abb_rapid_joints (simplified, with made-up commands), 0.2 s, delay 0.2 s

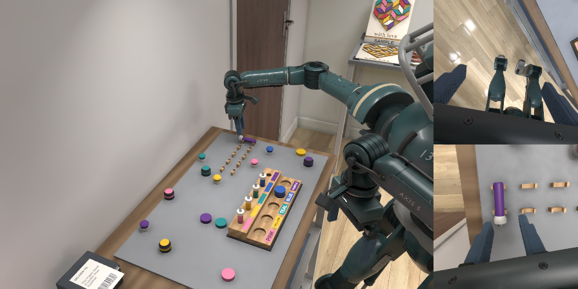R joints 57 86 -61 68 -88 94 13, 339 -630 76, -14 9 -99, 52 85 0, 38. L joints 117 43 -88 111 116 -101 71, 376 153 287, 0 0 -100, 0 -100 0, 110. Torso joints 385. Base. Camera 780 639 913, -22 -80 -56, -96 28 -3
T_ROB_R: MoveAbsJ [57.3,85.9,-61.5,68.4,-88.3,94.4,13.2], v10, fine, tool0;
T_ROB_R: g_MoveTo 37.5;
T_ROB_L: MoveAbsJ [116.5,42.8,-88.0,111.2,115.8,-101.1,71.4], v10, fine, tool0;
T_ROB_L: g_MoveTo 110.0;
Set_torso [384.8];
Set_base [0.0,0.0,0.0];

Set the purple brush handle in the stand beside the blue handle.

T_ROB_R: MoveAbsJ [60.8,77.3,-60.5,50.6,-91.2,104.0,14.0], v400, fine, tool0;
Set_base [0.0,0.2,0.0];
